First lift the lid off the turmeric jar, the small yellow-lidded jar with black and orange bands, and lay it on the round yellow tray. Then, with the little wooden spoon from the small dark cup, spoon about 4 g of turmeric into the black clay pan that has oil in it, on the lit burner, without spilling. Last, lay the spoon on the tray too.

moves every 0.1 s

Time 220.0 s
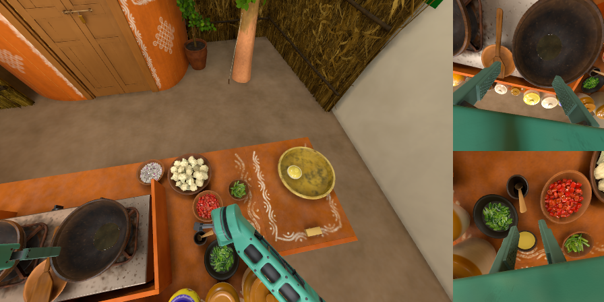C562 R492680258481598498470496595038e570614191 L369634238500600500598500517104e439604184

R482507488500492501500
R492504494500496501500
hold
hold
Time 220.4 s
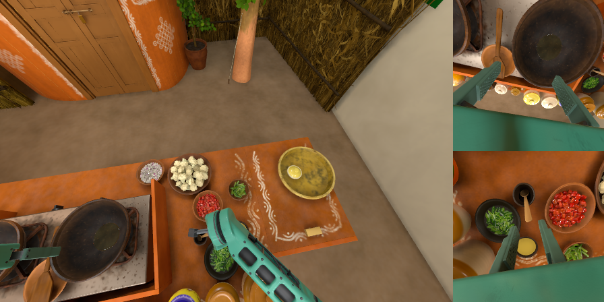C562 R487682254480598497463495593038e570615192 L369634238500600500598500517104e439604184

R500500500
hold
R499503500500500500494
R498509500
R497517499501500501500
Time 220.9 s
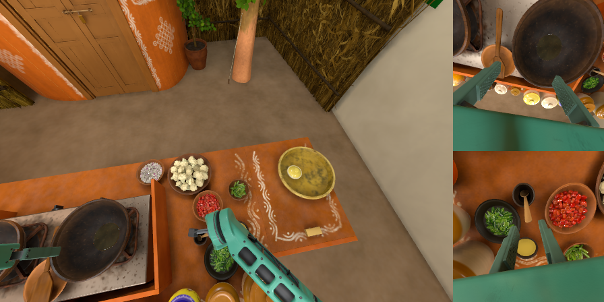C562 R487684254480598497463495593038e569615193 L369634238500600500598500517104e439604184

R496523498
R495526498
R494525500
R495523500
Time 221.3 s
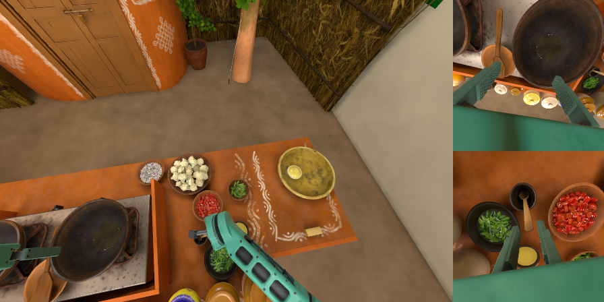C562 R485692254479598498463494593032e568618194 L369634238500600500598500517104e439604184

R497518499
R498511499
R499505500
hold
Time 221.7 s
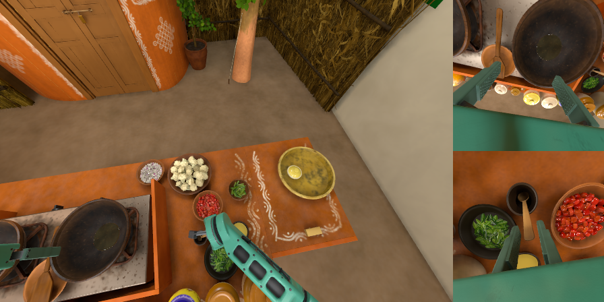C562 R484699254479598498463494593032e567619194 L369634238500600500598500517104e439604184

hold
R500500500500500501468
hold
hold
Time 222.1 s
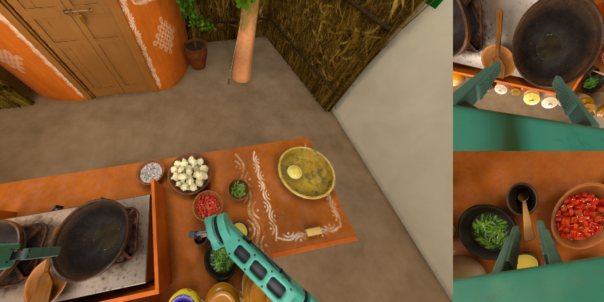C562 R484699254478598498463494593032e568619194 L369634238500600500598500517104e439604184

hold
hold
hold
hold
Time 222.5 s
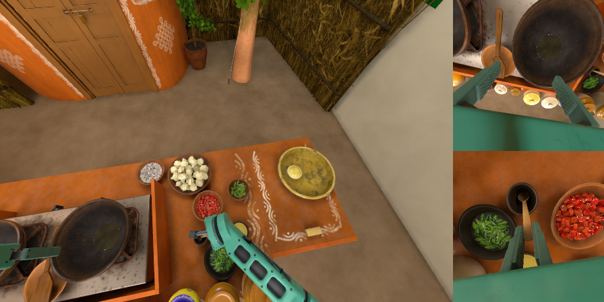C562 R484699254478598498463494593016e568619194 L369634238500600500598500517104e439604184

hold
hold
hold
R501492500
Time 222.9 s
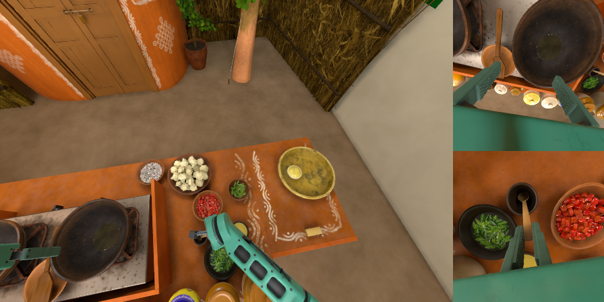C562 R484699254478598498463494593016e568619194 L369634238500600500598500517104e439604184

R502483501500499499500
R502473501
R502466500
R501455500
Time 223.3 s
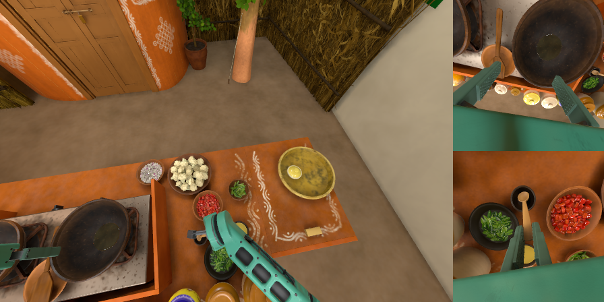C562 R485687254479598498462494592016e569617193 L369634238500600500598500517104e439604184

R500448500499501500500
R496443500499504501500e500486500
R493444498499509501500e499486501 Le501500500
R489450497499514502500e498489502 Le500501500
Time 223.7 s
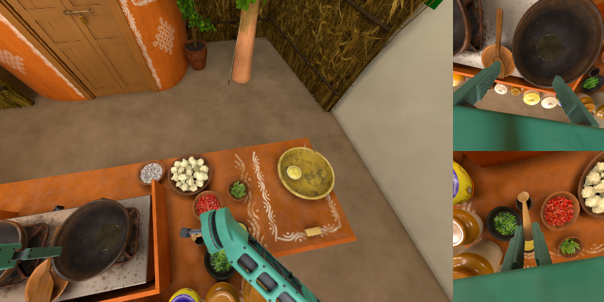C562 R484666255477597499470494595016e571614196 L370636239500600500598500519104e440605185

R486461496499518502500
R485470496499519502500
R484473495499520503500
R485478496499520503500
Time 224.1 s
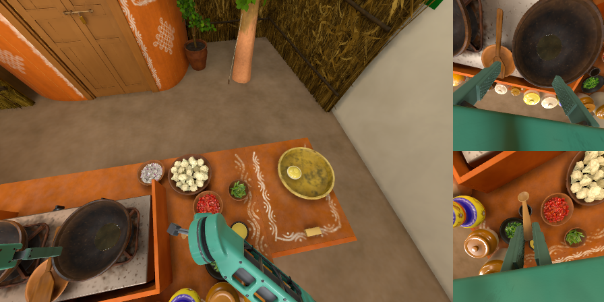C562 R478654253474596505497494600016e569612197 L370636239500600500598500519104e440606185

R485478496499520504500
R485478496499520504500
R485477496499520503500
R485478496499520503500
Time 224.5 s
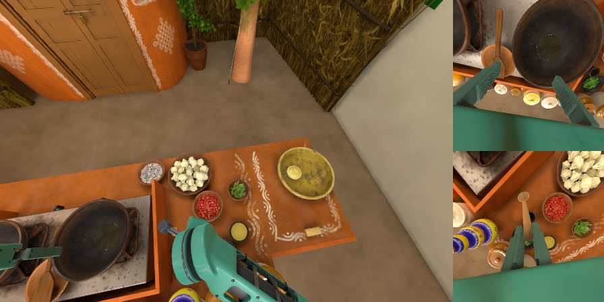C562 R472646252472595510522496598016e567612198 L370636239500600500598500519104e440606185

R485478496499520503500
R486479496499520503500
R486479496499519503500
R489483498500515502500
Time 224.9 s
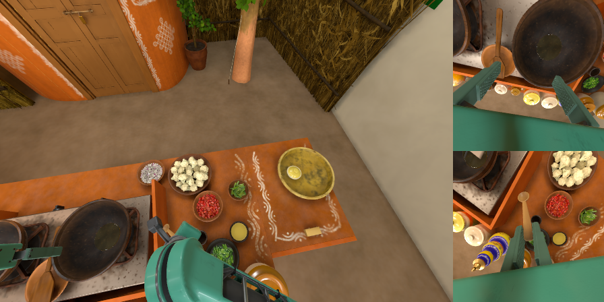C562 R466636250472594518551499586016e563611200 L370636239500600500598500519104e440606185

R493489499500510501500
R497495499500505501500
hold
R500500500
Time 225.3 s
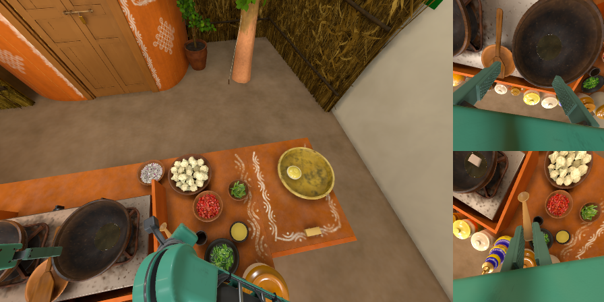C562 R464634250472594520556500583016e561611200 L370636239500600500598500519104e440606185

hold
hold
B499502500
B497506500
B495511500
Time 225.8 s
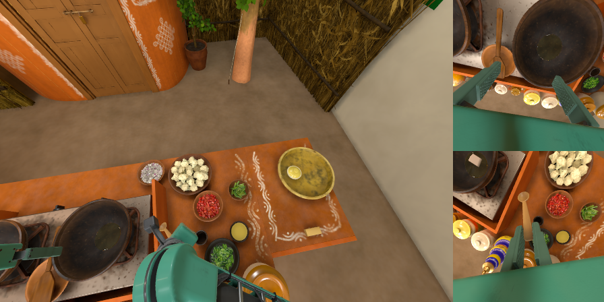C562 R458633246472594520557500582016e554610195 L364635236500600500598500518104e433605181

B492517500
B489524500
B487530500
B484535500
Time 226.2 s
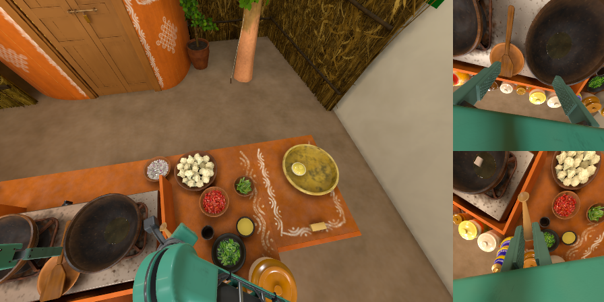C562 R460633248472594520557500582016e556610197 L365635237500600500598500518104e435605183

B482540500
R500500499 B480545499
B478549499
B476553500
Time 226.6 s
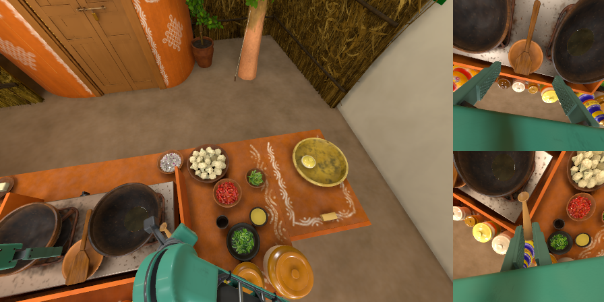C561 R458634249472594520558500581016e554611197 L363635240500600500599500517104e432605185

B474557500
B473560500
B472562500
B471564500
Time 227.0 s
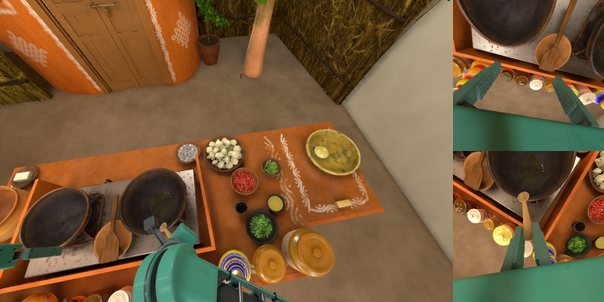C562 R457637248472594520557500582016e554614198 L362638237500600500598500518104e432609183

B470566499
B469567499
B469568500
B470567500
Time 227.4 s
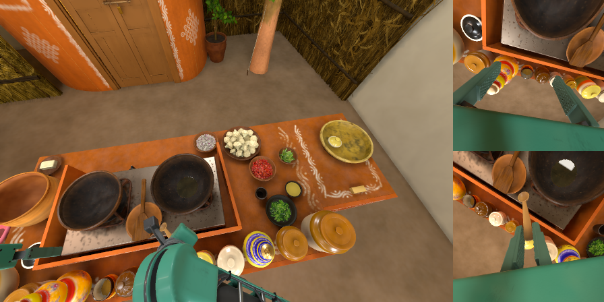C562 R459637243472594520557500582016e555614192 L364639233500600500599500517104e434609179

B470566499
B470566499
B472564500
B472562500
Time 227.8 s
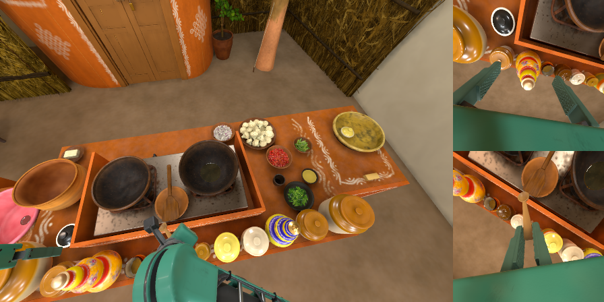C562 R458634248472594520557500582016e554611197 L363636237500600500598500518104e433606183

B474558500
B475554500
B477551500
B478547499
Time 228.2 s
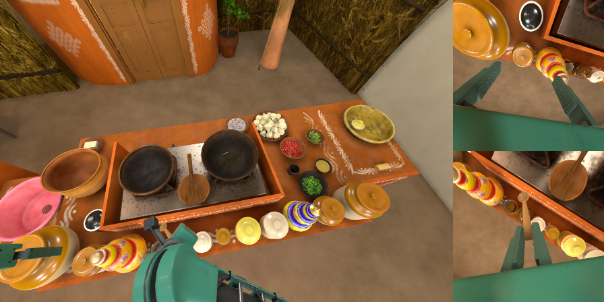C562 R461633245472594520557500582016e557610195 L366635235500600500598500518104e436605181

B481542499
B483537500
B486532500
B488526500
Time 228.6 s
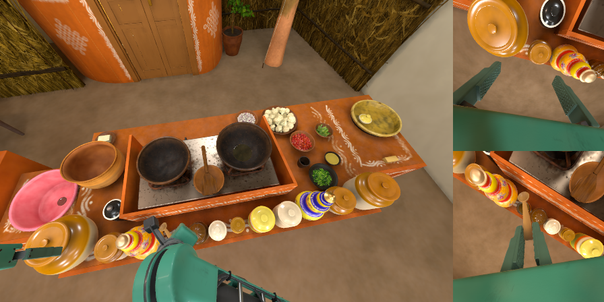C562 R460631250472594520557500582016e557608201 L365633240500600500598500518104e436603186

B491521500
B493515500
B496509500
hold
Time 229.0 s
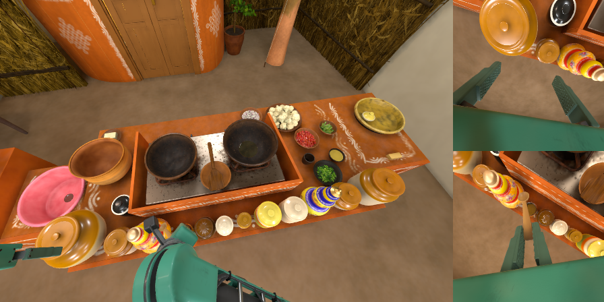C562 R460636248472594520557500582016e557613197 L366637238500600500598500517104e436608183

hold
R501502498500503500500
R501505494499507500500
R501508491499513499500
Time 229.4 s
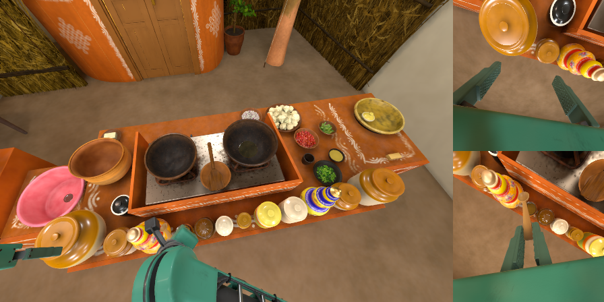C562 R461637247473594521561500579016e557613197 L366638238500600500598500517104e436608184

R501510489499516499500
R501512488498518499500
R501513487498519499500
R501513488498519499500
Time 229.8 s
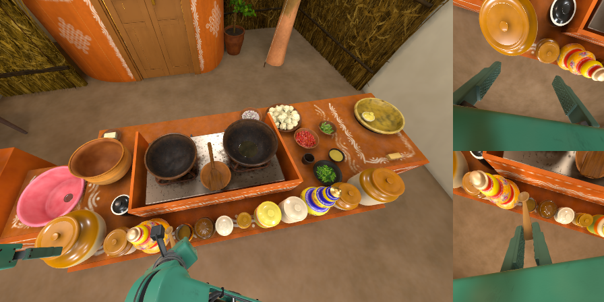C562 R461641242480595524579501562016e557615196 L366638238500600500598500517104e436608184

R500514489498519499500
R498516490498519499500
R496519491498519499500
R495528491498519499500
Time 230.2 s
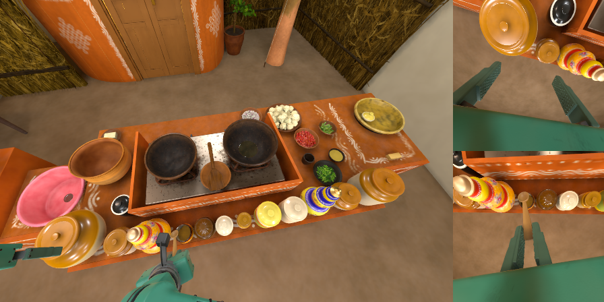C562 R461648238488596526592501538016e555616196 L366638238500600500598500517104e436608184

R492534492498518499500
R489543494499516499500
R486549495499513500500
R487548496499509501500
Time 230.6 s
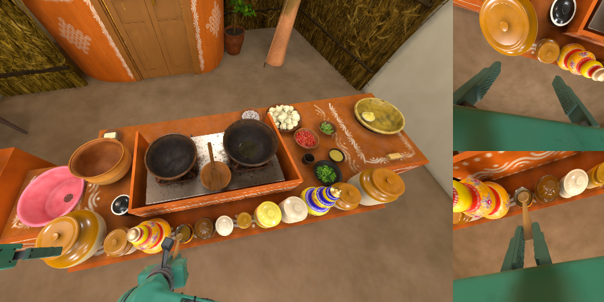C562 R457665235496596526599499516016e550620197 L366638238500600500598500517104e436608184

R488542498499506501500
R491531499499504501500
R493521499
R497509500500501501500
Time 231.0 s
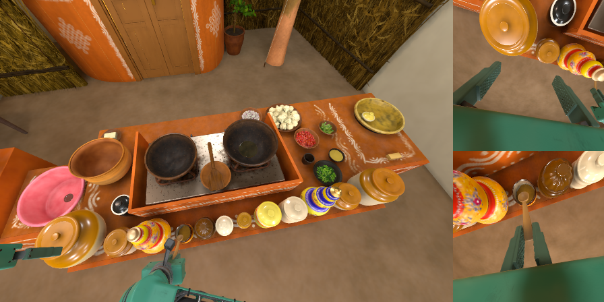C562 R453678234497597525600500509016e546623197 L366638238500600500598500517104e436608184

R499503500
R500500500
hold
hold
R501501502497500499500
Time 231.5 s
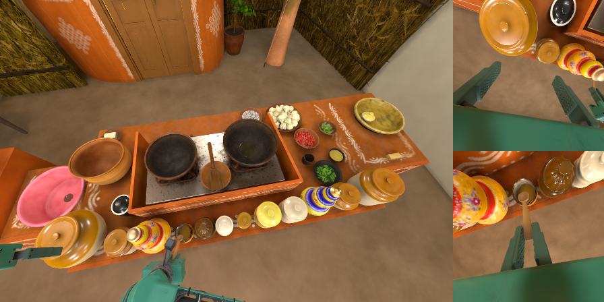C562 R452679234497597525600501509016e546623197 L366638238500600500598500517104e436608184

R501502503493501499500
R501503506489501499500
R502505507485501499500
R503507509483501498500
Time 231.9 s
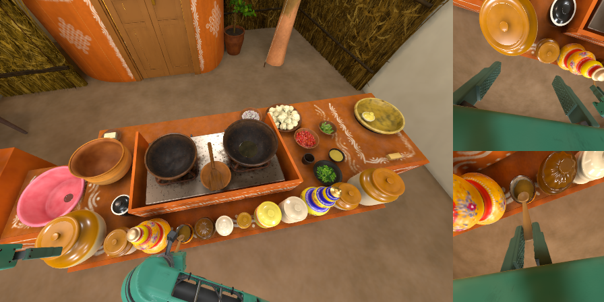C562 R453681236499599512600500508016e544622200 L366638238500600500598500517104e436608184

R502507510482501498500
R501508509482500498500
R501511509482500498500
R501513509482500499500
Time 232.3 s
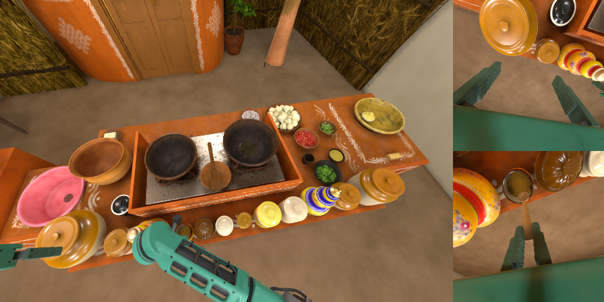C562 R454684240502599489600499507016e537620207 L366638238500600500598500517104e436608184

R500514509483499499500
R501515508487499499500
R500517506491500499500
R501517503495500500500
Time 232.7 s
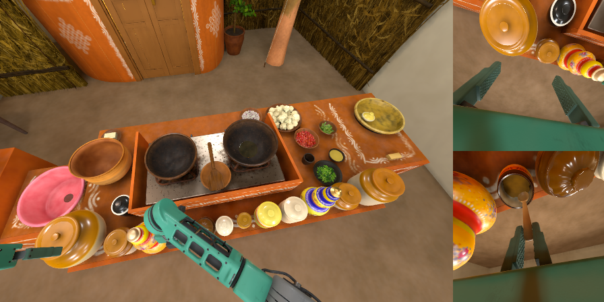C562 R454691243504594467600499508016e531617215 L366638238500600500598500517104e436608183

R500514501
R500508500
hold
R500500500
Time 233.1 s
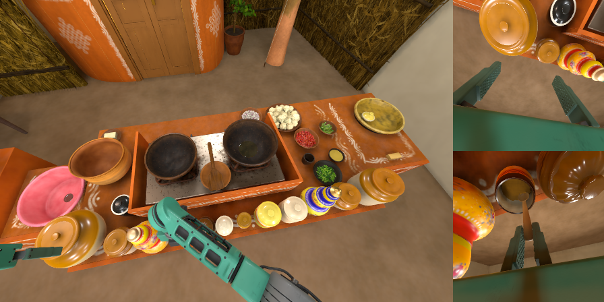C562 R454695244504594465600499508016e530618215 L366638238500600500598500517104e436608184

hold
hold
hold
hold
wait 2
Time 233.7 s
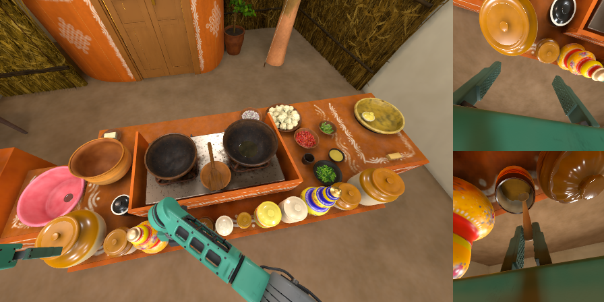C562 R454695243504594466600499508016e530618215 L366638238500600500598500517104e436608184

R499502500
R499504500
R499504500
R500504500
